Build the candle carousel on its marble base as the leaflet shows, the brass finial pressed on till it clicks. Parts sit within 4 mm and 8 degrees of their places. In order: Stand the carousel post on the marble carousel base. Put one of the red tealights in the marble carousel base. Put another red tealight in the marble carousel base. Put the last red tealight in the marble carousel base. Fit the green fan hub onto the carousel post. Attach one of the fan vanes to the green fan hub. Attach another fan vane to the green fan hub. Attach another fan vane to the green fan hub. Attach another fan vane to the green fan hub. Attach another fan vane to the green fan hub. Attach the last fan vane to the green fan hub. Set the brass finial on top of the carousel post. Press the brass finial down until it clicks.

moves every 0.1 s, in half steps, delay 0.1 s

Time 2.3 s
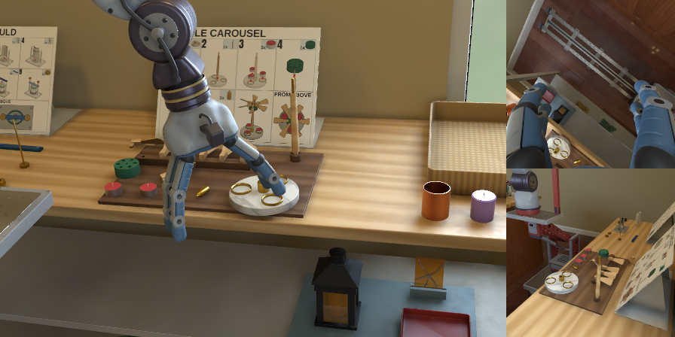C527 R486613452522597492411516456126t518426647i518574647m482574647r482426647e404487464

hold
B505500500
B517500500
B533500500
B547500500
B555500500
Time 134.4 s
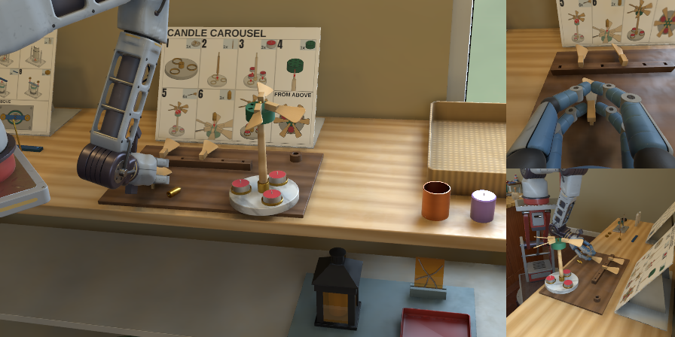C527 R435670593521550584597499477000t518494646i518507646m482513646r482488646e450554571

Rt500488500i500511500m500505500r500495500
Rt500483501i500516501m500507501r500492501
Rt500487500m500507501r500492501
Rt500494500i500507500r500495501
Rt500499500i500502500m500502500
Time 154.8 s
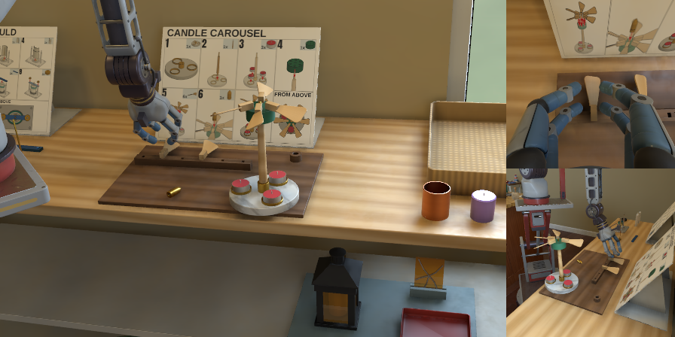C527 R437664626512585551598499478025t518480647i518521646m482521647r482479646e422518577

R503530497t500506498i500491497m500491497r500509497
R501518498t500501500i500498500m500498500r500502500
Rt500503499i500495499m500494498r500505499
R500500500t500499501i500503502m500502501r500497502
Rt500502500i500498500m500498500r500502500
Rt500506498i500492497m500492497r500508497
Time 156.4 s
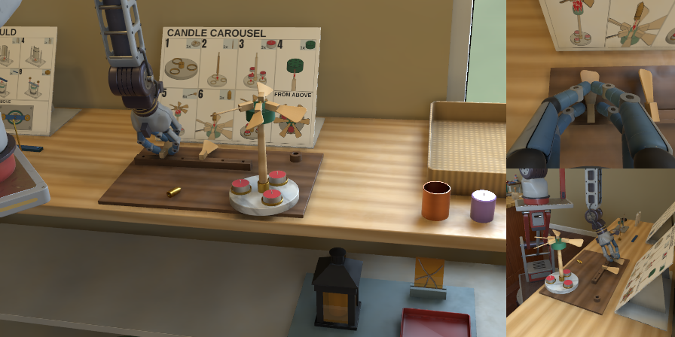C527 R438668625512585551598499478000t519494647i518507647m482513646r482486646e423522578

Ri500497499m500500501r500501500
Rt500503499i500495498m500497499r500503499
Rt500504498
R500498500i500494497
R500484500r500504499
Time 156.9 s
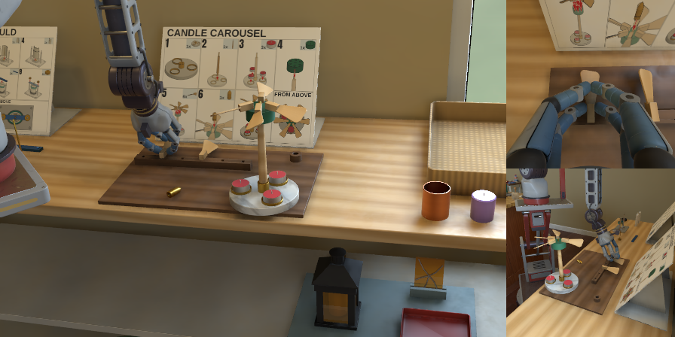C527 R438668625512585551598499478000t519494647i518507647m482512646r482487646e423522578

R501466498i500494498
R505450494499502502500
R510444485499506502500i500495498
R523434464502512501500
R535426446502518501500
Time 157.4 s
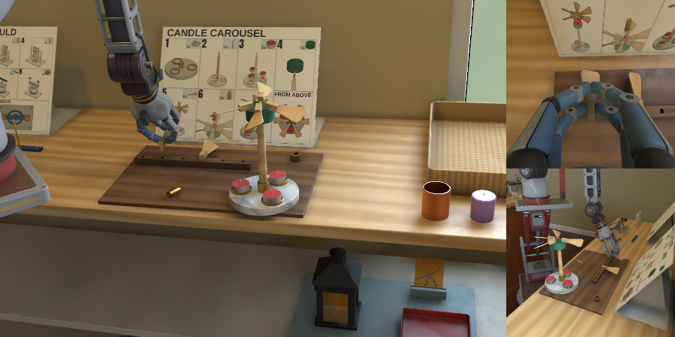C527 R439657623513585550597500476000t519494647i518506647m482512646r482487646e422510572

R543420434502526501500
R544418430502530501500t500503499
R548416428502534501500
R551418431502536501500
R556422432503538500500t500503498
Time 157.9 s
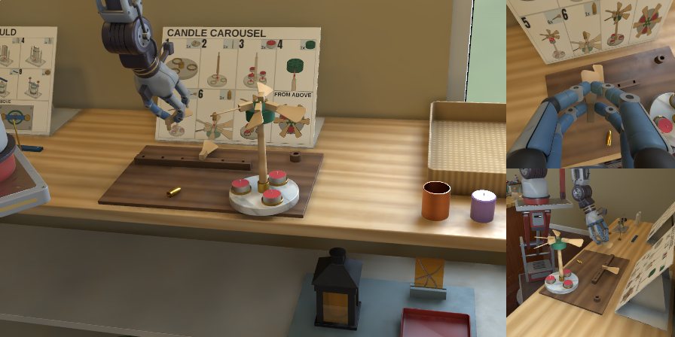C527 R451636605524585547588502452000t519494647i518506647m482512646r482487646e422490553

R561426431503540500500i500496498
R566428432502540501500
R570432433502538501500
R576436436503538500500
R581442435501536498500
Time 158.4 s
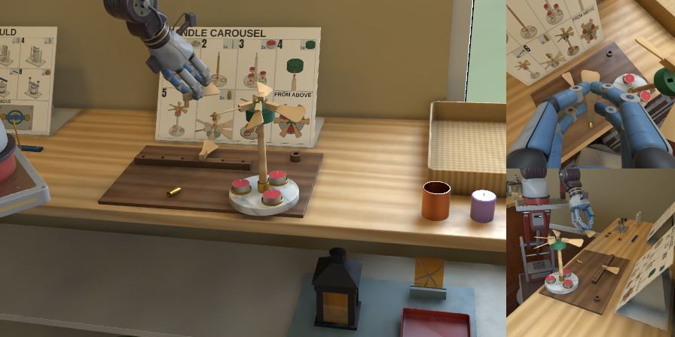C527 R466618589537584540568504427000t518494646i518506646m482512646r482487646e420478537

R589448439501534498500
R596456446501530498500
R604472458501524498500t500502498
R608488472500516500500
R606510490500508500500t500502499
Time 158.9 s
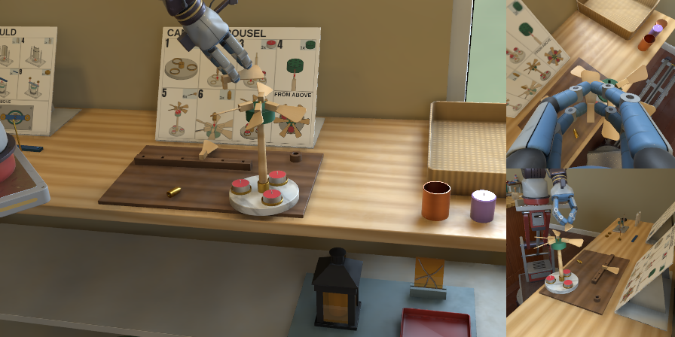C527 R493606573548583529544506410000t518493646i518506646m482512646r482487646e425475524

R591524501
R559534505t500503499
R526532504
R506520502
hold
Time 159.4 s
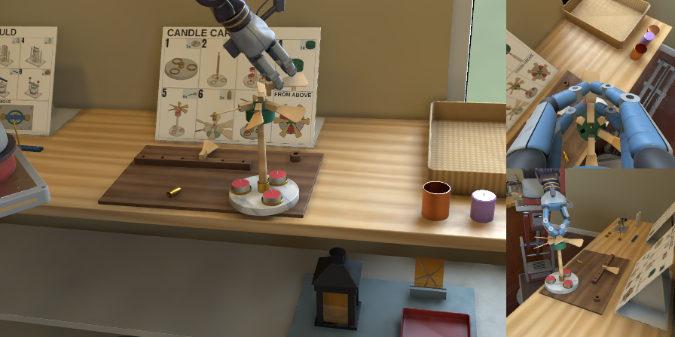C527 R509612573548583528542506410000t518493646i518506646m482512646r482487646e435482527

hold
R500502500
hold
R500500500
hold
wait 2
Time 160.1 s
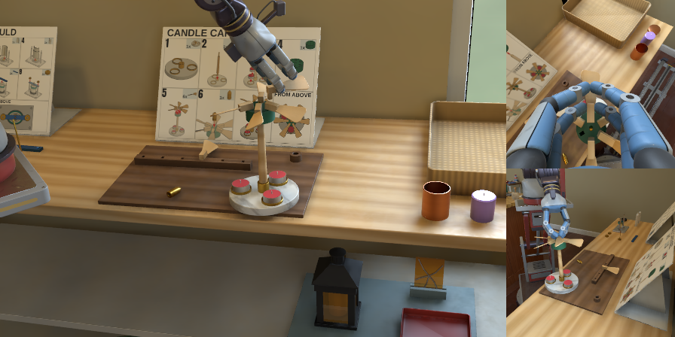C527 R509613573549583528542506410000t518493646i518506646m482512646r482487646e435482527

R500502500
R497508500
R496512502
R496512502
R499508502
R500504500
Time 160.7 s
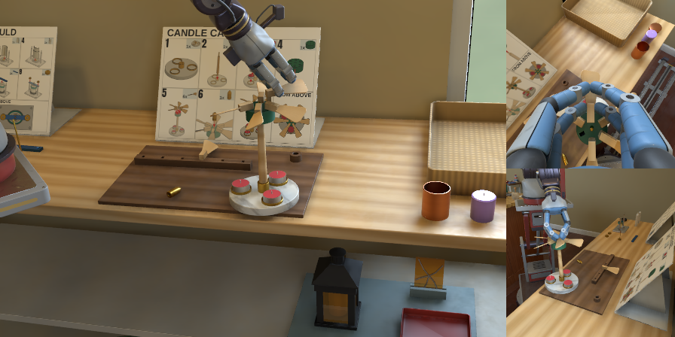C527 R509615574549583528542505409000t518493646i518506646m482512646r482487646e437483528

R500502500
R500504500
R500504500
R500504500
R500504500
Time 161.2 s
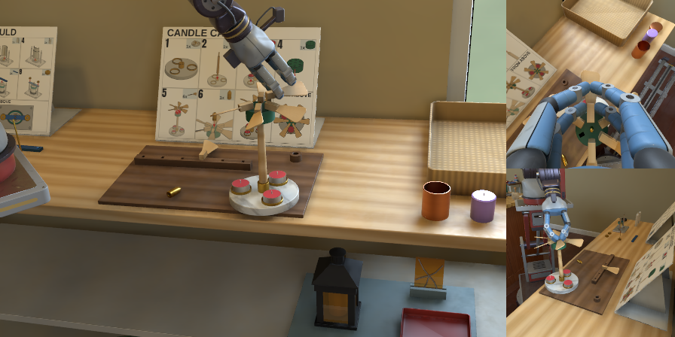C527 R509616574549583528542505410000t518493646i518506646m482512646r482487646e437484529

R500506500
R500508500
R500510500
R500510500
R500508500
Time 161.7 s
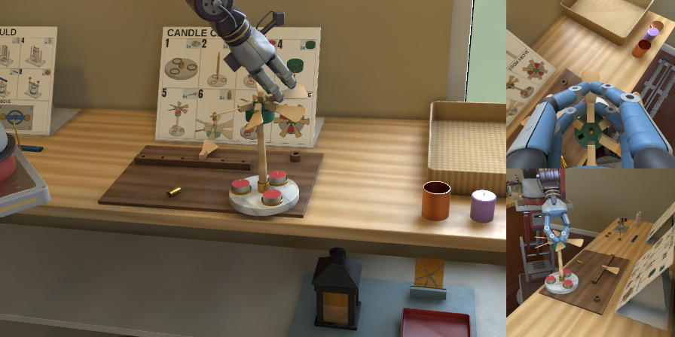C527 R509618574549583528542505410000t518493646i518506646m482512646r482487646e438485529

R500508500
hold
Rt500502499
Ri500497499
R500500500
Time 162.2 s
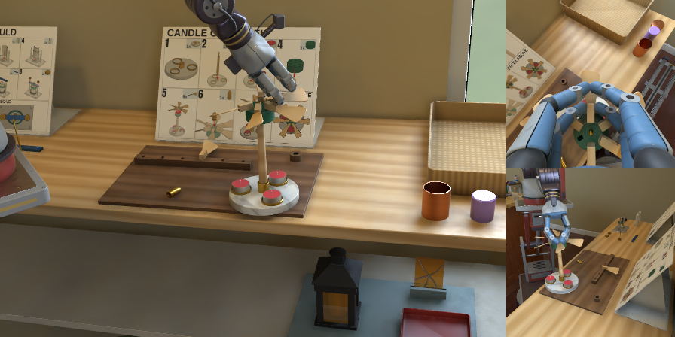C527 R509619574549583528542505410000t518493646i518506646m482512646r482487646e439486530

hold
hold
Rt500498499i500501499m500499499r500502499
Rt500492500i500508500m500502500r500498500
Rt500489501i500512501m500504501r500496501
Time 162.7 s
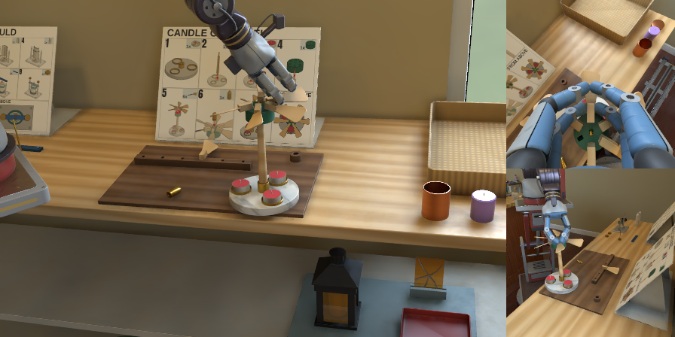C527 R509619574549583528542505410002t518490645i518508646m482513646r482487646e439486530

Rr500496500
Rr500498500
Rt500499500i500502500m500501500
Rt500501500
Ri500499500
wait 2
R500484500t500501500
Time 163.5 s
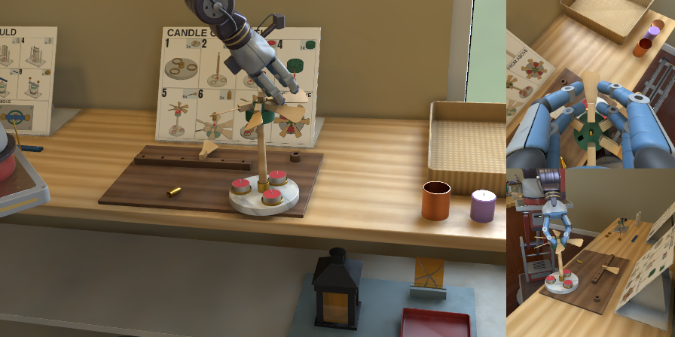C527 R509619574549583528542505410018t518483647i518517647m482516647r482484646e439486530

R497464500t500499500i500501500m500502500r500498500
R486448498t500496500i500504500m500505500r500495500
R467448501
R436472519499494502500r500497500
R409500538500486503500
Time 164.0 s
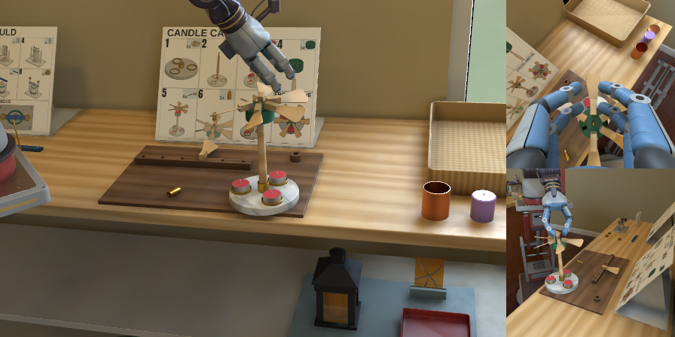C527 R506610574549583528542506410024t518480647i518520647m482520647r482480646e432479526

R396520551499480502500
R399528553497476500500
R412550557494470500500
R429570555493464502500
R448584561493458499500
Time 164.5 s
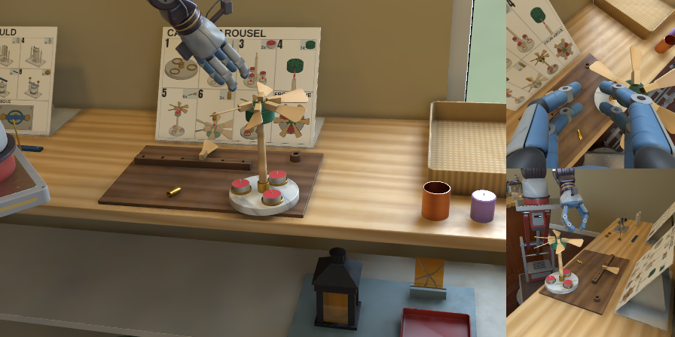C527 R480617587541584535561503421026t518479647i518521647m482521647r482479647e425481537

R461590564494454498500
R466594568497448497500
R466592568498444499500
R467592569500444500500
R467590569502448501500
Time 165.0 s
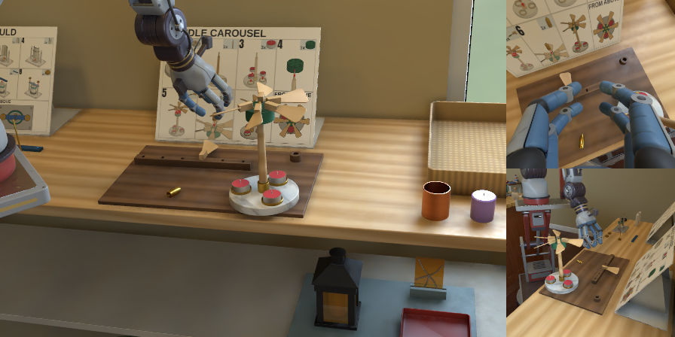C527 R469641605524585546589499455026t518479647i518521647m482521647r482479647e435500555

R470586566502462501500
R472574560503478500500
R479554543
R488534526
R494516513
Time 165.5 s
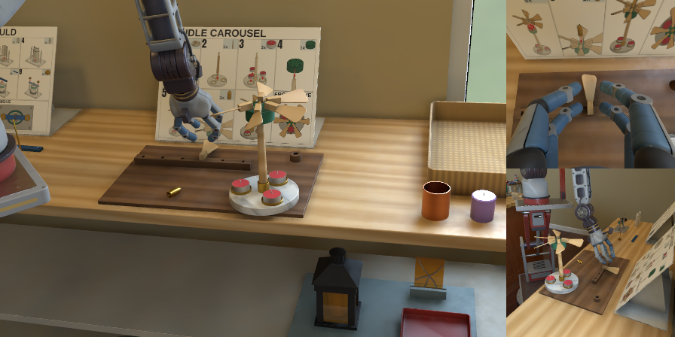C527 R461659619513585551597499477026t518479647i518521647m482521647r482479647e437516566

R498508506
hold
hold
hold
R502500501
hold
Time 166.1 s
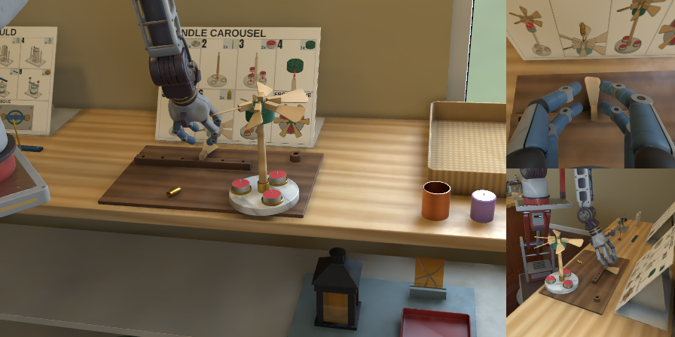C527 R461661621513585551597499477026t518479647i518521647m482521647r482479647e437517567

R500500500
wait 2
R504514495499498502500t500502500i500497500m500498500r500502500
R505528491i500496499m500497499r500502499
R505536491t500506498i500490497m500490497r500509497
R501532496t500501500i500499500m500498500r500502500
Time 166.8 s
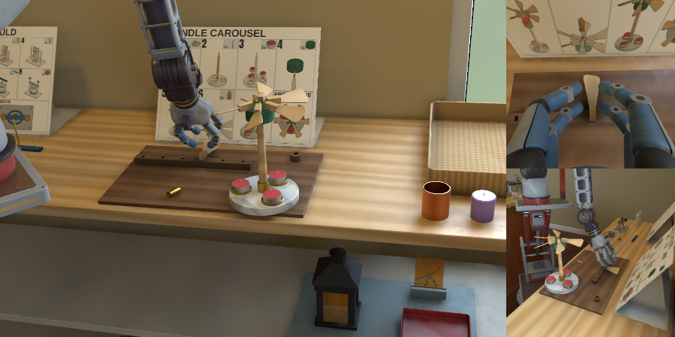C527 R461665620512585551598500478021t518481646i518518646m482519646r482481646e439521568

R503518500t500504499i500494498m500495499r500505499
Rt500499501i500504501m500503501r500498502
R500500500i500503501r500498501
Rt500500501i500501501m500501501r500499501
Rt500504501i500496501m500497501r500504501
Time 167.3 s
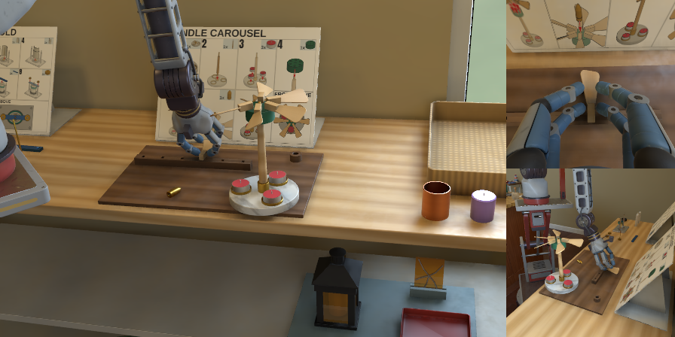C527 R462668620512585551598500478017t518483646i518516646m482516646r482483646e440523569

Rt500505500r500504500
Rt500506500i500495500m500495500r500505500
Rt500506500i500494500m500494500r500506500
Rt500505500i500494500m500494500
Rt500506500i500494500m500500499r500500499
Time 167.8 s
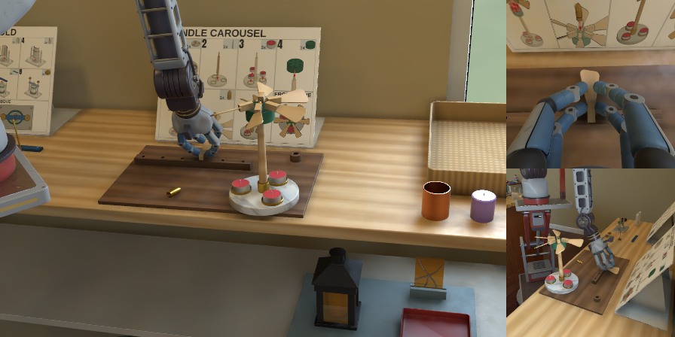C527 R462668619512585551598500478003t518491647i518510647m482513648r482488647e440523569

Rt500502499i500498499m500495498r500504498
Rt500505497i500493496m500489495r500511495
Rm500489496r500511496
Rt500503498i500495497m500491497r500509497
Rt500502499i500497499m500493498r500507498
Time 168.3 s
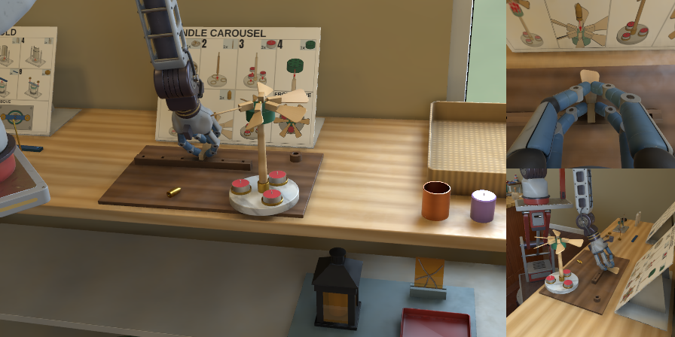C527 R462668620512585551598500478000t518494646i518506646m482512647r482488647e440523569

hold
R500496500
R500482500t500502499
R501464498500498500500
R503450490500496500500
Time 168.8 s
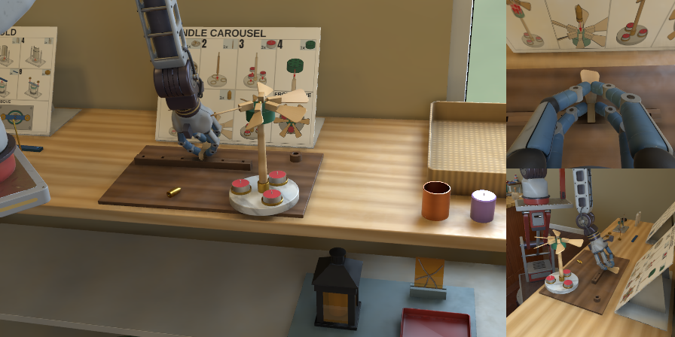C527 R462666620512585551598500478000t518494646i518507646m482512647r482488647e439520567

R507444477500492500500
R513436454502478501500
R520430436503466500500
R525430427504456501500
R523432430504452501500
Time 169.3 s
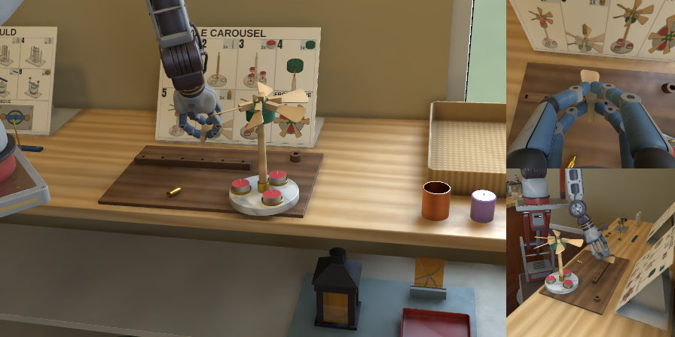C527 R464651611505584553600499492000t518494646i518507646m482512647r482488647e442508556

R524432431502448501500
R523430436502446501500
R528422440503442503500
R532412444505438504500
R543406447503436503500
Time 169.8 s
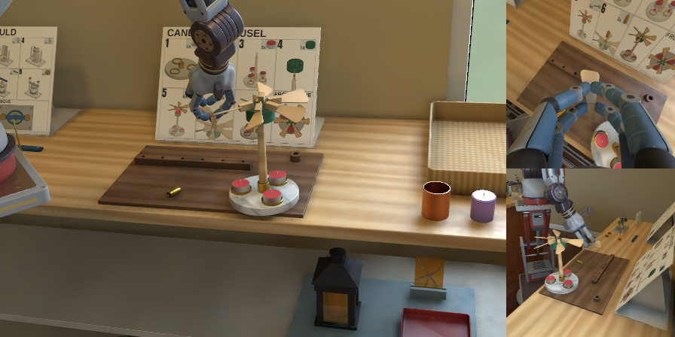C527 R470632594479582553593499538000t518494646i518507646m482512647r482488647e447497537

R554406449502438504500
R564422444500446503500
R569444441500456503500
R553478456500472503500
R529510478
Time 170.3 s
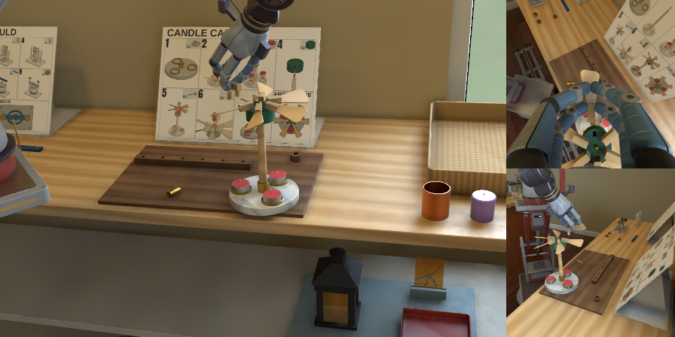C527 R485610578454581536561499579000t518494646i518507646m482512647r482488647e453496525

R509518492
R503512497
hold
hold
hold
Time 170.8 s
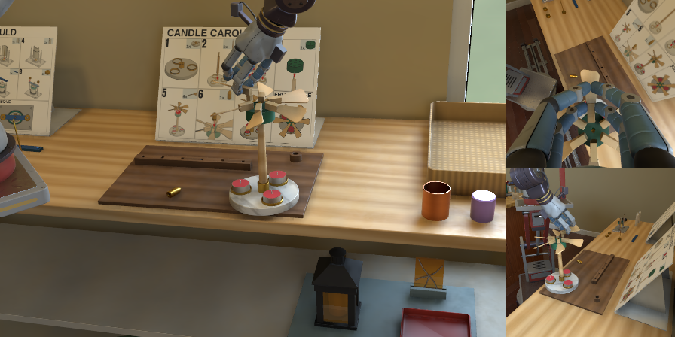C527 R487613576452581535559500581000t518494646i518507646m482512647r482488647e455498525

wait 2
R502500501
R503504500
R506510500
R506512500
R506510500
R501506498
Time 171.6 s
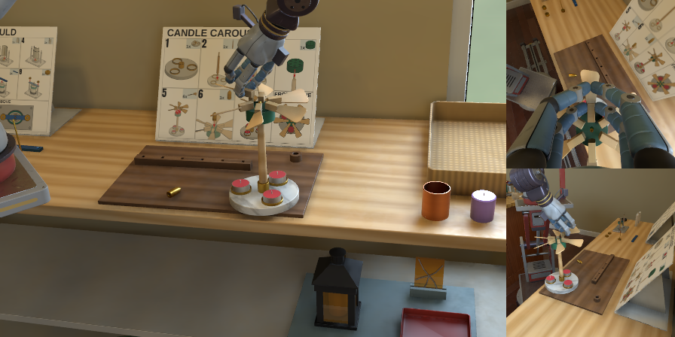C527 R488615576452581535559500581000t518494646i518507646m482512647r482488647e456499525

R500504500
R500504500
R500504500
R500504500
R500504500
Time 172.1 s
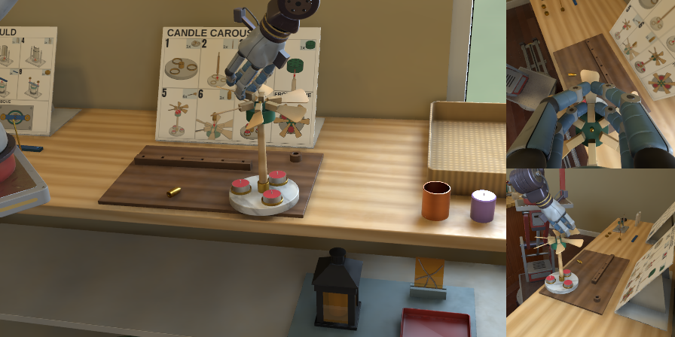C527 R488616576452581535559500580000t518494646i518507646m482512647r482488647e457500526

R500506500
R500506500
R500508500
R500510500
R500510500
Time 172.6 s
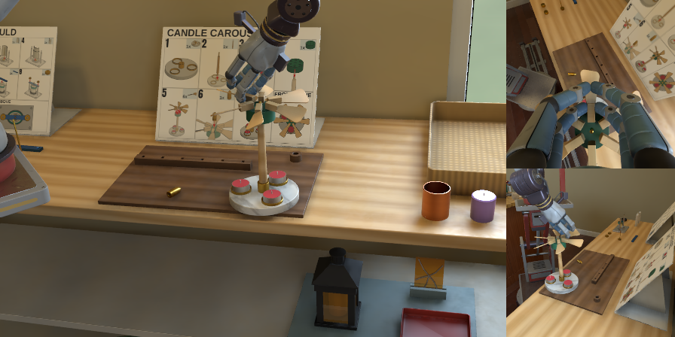C527 R488618576452581535559500581000t518494646i518507646m482512647r482488647e457501526

R500508500
hold
R500504500
R500500500
hold
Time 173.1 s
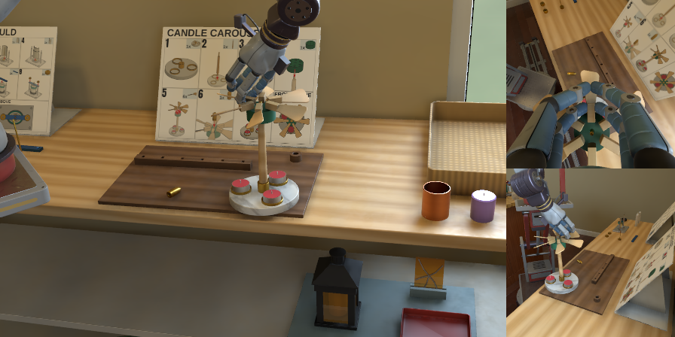C527 R488619576452581535559500581000t518494646i518507646m482512647r482488647e458501526

hold
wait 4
Rt500499500i500499499m500495498r500505498
Rt500494501i500505500m500500499r500500499
Rt500491500i500509500m500504499r500496499
Rt500492500r500495499
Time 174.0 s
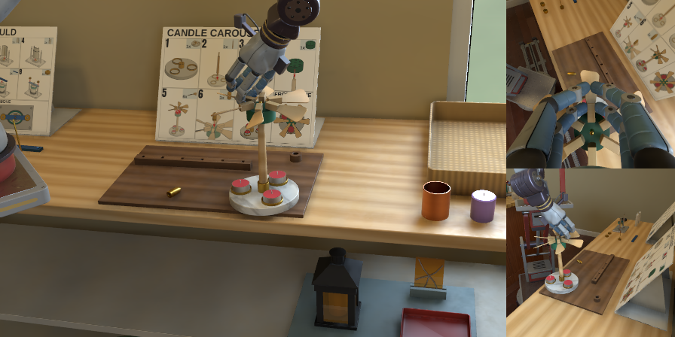C527 R488619576452581535559500581003t518490646i518509646m482513647r482487647e458501526

Ri500506501m500504500
Rr500496500
Rm500503500
Rr500498501
hold
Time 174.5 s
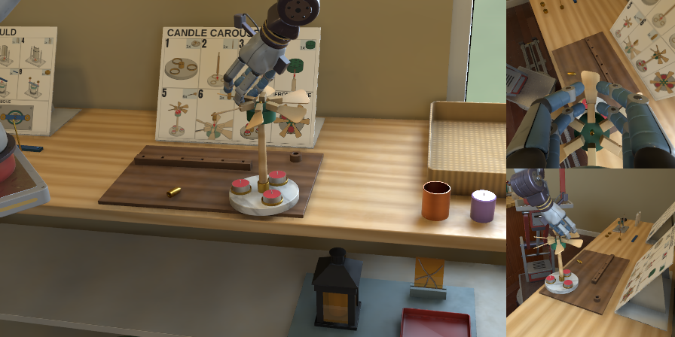C527 R488619576452581535559500581017t518484646i518516647m482517646r482483646e458501526

hold
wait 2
R500482500m500500501r500501500
R500464500t500497500i500503500m500502501r500498500
R496446499504504501500t500494500i500506500m500505500r500495500
R489444501509512505500t500492501i500508500m500507500r500493500
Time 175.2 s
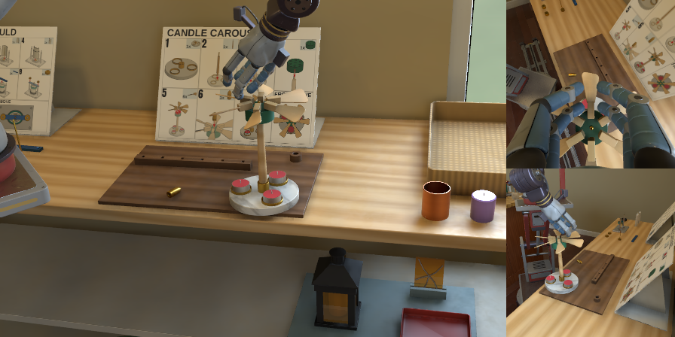C527 R488612576453580536560499580022t518481646i518519647m482520647r482480647e455498525

R463460516517532511500
R437484531523550517500t500497500m500503500
R425496539523562517500
R428498541517566514500
R430498548509568511500
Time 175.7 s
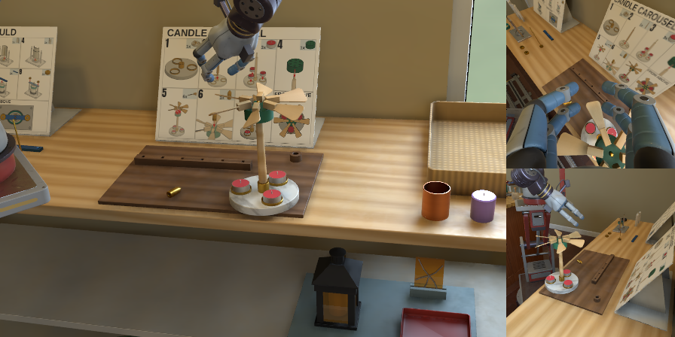C527 R474606584467567567589498546034t518475647i518525647m482525647r482475647e446487520

R435504552502570510500
R443524546494568508500
R453546534485566508500
R463562516477564509500
R470570501470564511500
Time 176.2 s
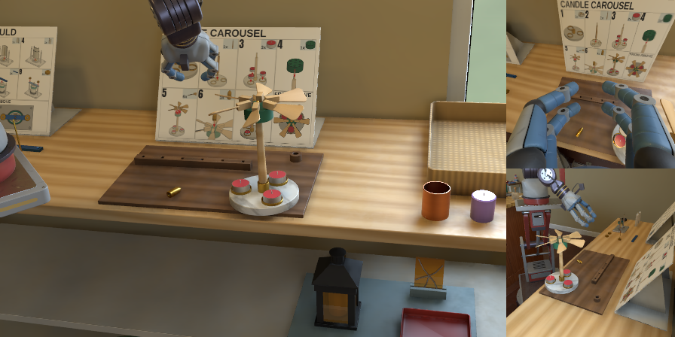C527 R461615594505572569599506488034t518475647i518525647m482525647r482475647e432481530

R477574493468562512500
R480574493467560514500
R481582489462556517500
R480592486458548519500
R480604483455524522500
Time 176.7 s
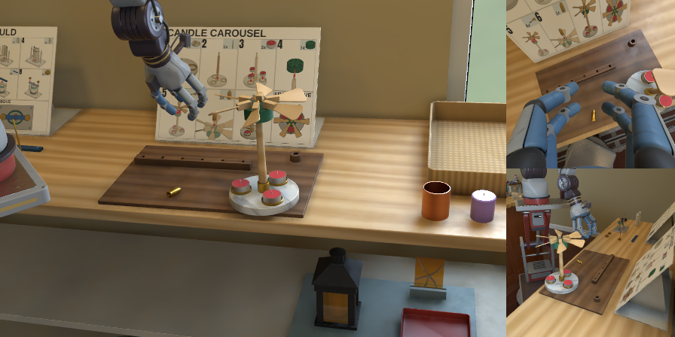C527 R456636590521591535579505439034t518475647i518525647m482525647r482475647e427488548

R480612480454500524500
R485610477458486522500
R486600480465486520500
R490574484477496517500
R495546490488504511500
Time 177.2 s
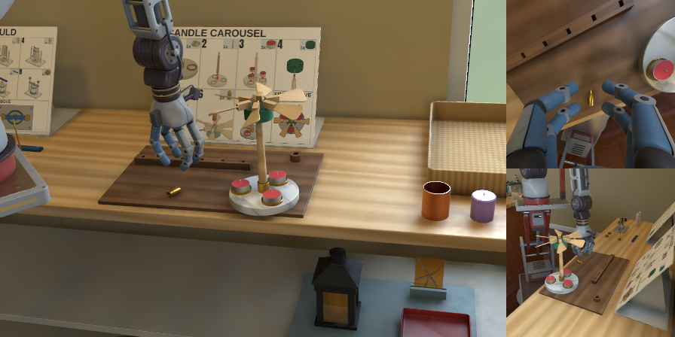C527 R451663584502600503581500442034t518475647i518525647m482525647r482475647e435509563

R497522495496506505500
R498510499499504502500
hold
hold
hold
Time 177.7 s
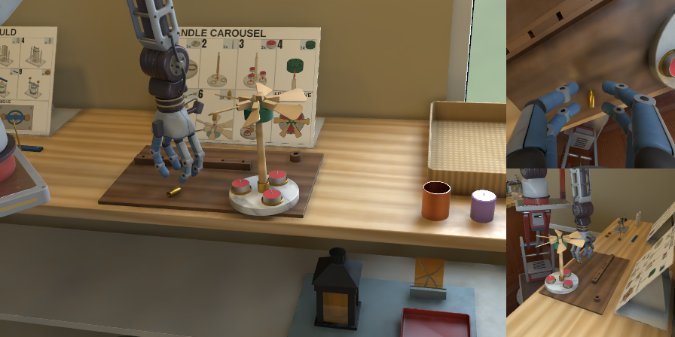C527 R451666583500600500580500439034t518475647i518525647m482525647r482475647e436512564

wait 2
R500512500
R500524500t500502500i500498500m500498500r500502500
R500532500
R500532500t500504499i500493498m500494498r500506498
R500530500t500501500i500498500m500498500r500502500
R500524500i500499500m500499500r500501500
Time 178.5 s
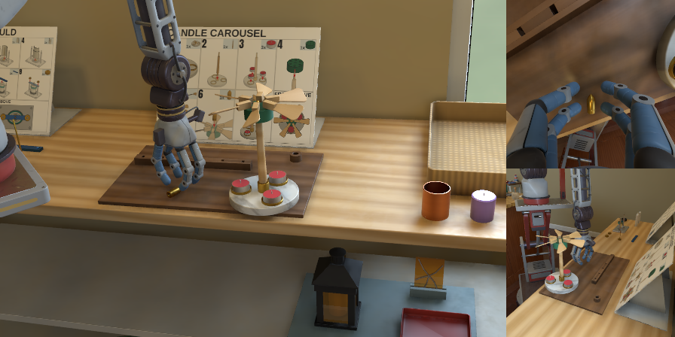C527 R451671583500600500580500439029t518477646i518522646m482522646r482478646e438517566

R500512500t500504499i500495499m500495499r500505499
Rt500501500i500499500m500499500r500501500
Rt500501500i500498500m500498500r500502500
Rt500504499i500494498m500494498r500506498
Rt500502501i500498501m500498501r500502501
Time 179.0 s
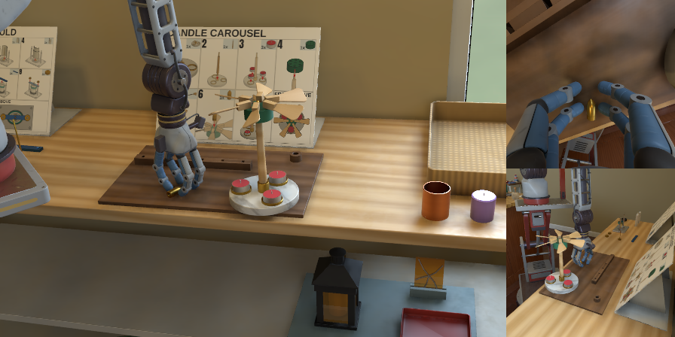C527 R451675583500600500580500439021t518480646i518517646m482518646r482482646e439520567

Rt500503501i500497501m500497501r500503501
Rt500503501i500498501m500498501r500502501
Rt500505500i500495500m500496500r500505500
Rt500506500i500495500m500495500r500505500
Rt500505500i500495500m500500499r500499500
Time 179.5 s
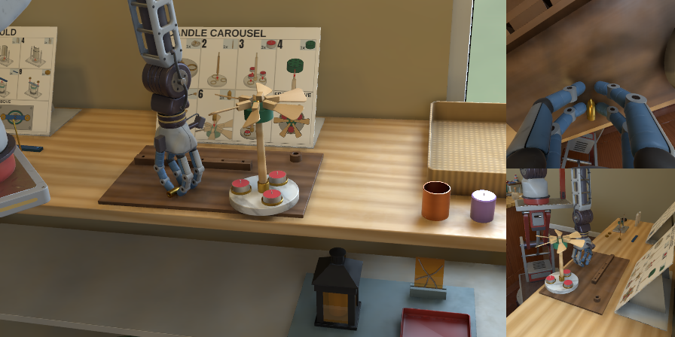C527 R451675583500600500580500439011t518486647i518513647m482515647r482485647e439520567

Rt500505500i500495500m500500499r500499500
Rt500505500i500495500
Rt500505500i500495500
Rt500502499i500498499m500497499r500504499
Rt500504497i500493496m500492497r500509496
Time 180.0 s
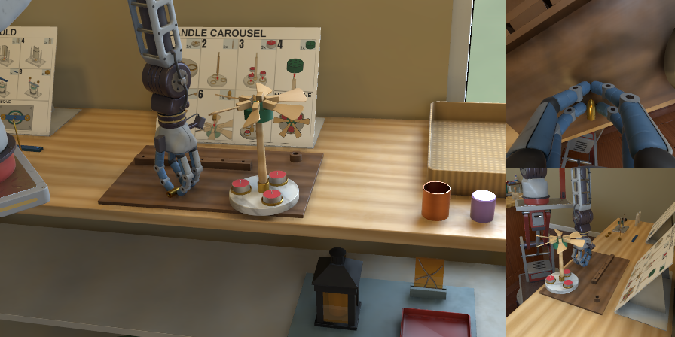C527 R451674583500600500580500439000t519493647i518507647m482515646r482485647e439520567

Rt500503498i500495497m500494498r500508497
Rt500502499i500497498m500496499r500505498
hold
hold
hold
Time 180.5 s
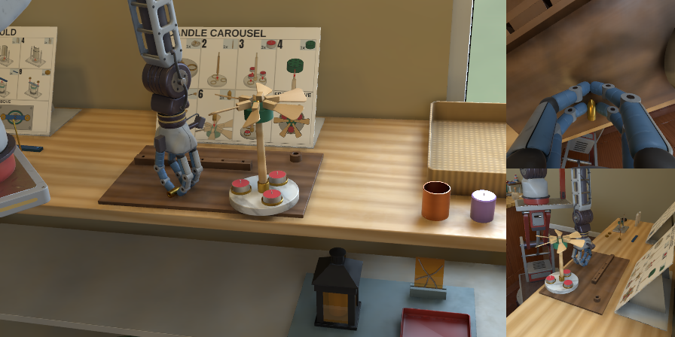C527 R451675583500600501580500439000t518493646i518506646m482515646r482487646e439520567

R500484500
R500464500
R502448501
R505440504503500497500
R508426509515498489500
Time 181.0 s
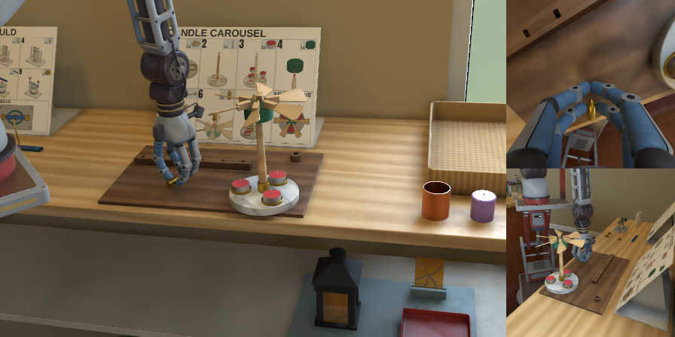C527 R451665584501600501580500439000t518493646i518506646m482515646r482487646e436511564

R513412516525496480500
R517402520535494472500
R517398523541492467500
R519394521545486465500
R523394519548480462500
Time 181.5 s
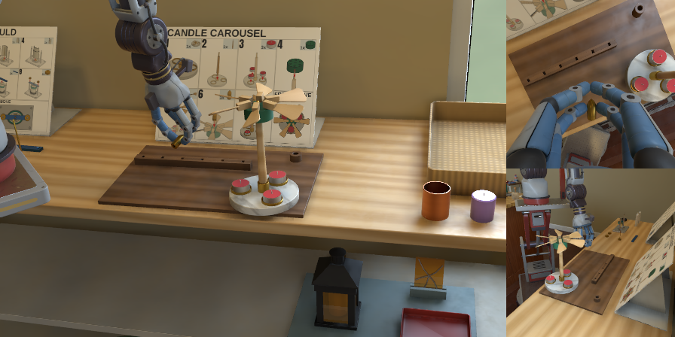C527 R456639590524591533583498445000t518493646i518506646m482515646r482487646e427491551

R529394512549478461500
R537396506552480460500
R551402493555486463500
R564410478558492466500
R576426457557500470500
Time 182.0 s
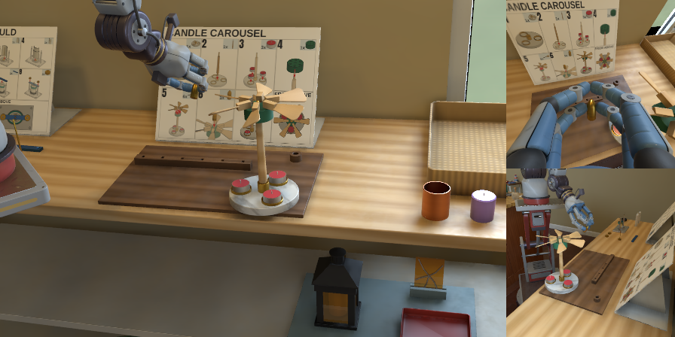C527 R467612591542554573589492455000t518493646i518506646m482515646r482487646e432485537

R585446441555506473500
R588474428550510475500
R587496417547514479500
R580516416540514484500
R569526422533514486500
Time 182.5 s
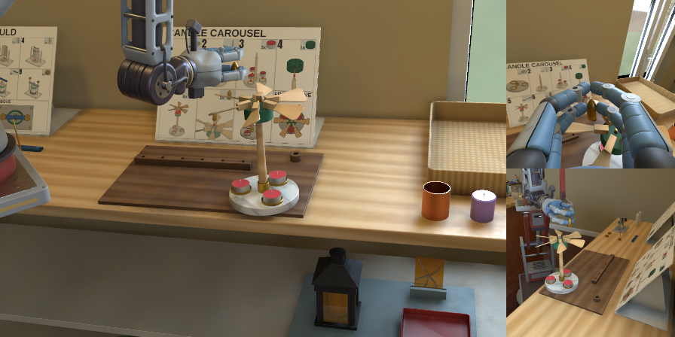C527 R489604573555510583583496445000t518493646i518506646m482515646r482487646e460503523

R552532452521510491500
R531532485
R516522503
R507512504
hold
